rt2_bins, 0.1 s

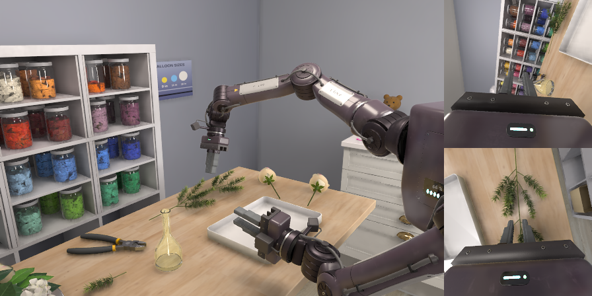R 365 -706 109, 27 22 -94, 22 -96 -16, 18. L 469 -279 146, 40 -91 15, -4 -18 -98, 20. Camera 812 386 532, -39 -88 -28, -91 42 -2

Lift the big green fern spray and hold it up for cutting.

0 130 130 117 128 125 128 213 128 128 128 128 128 128 209
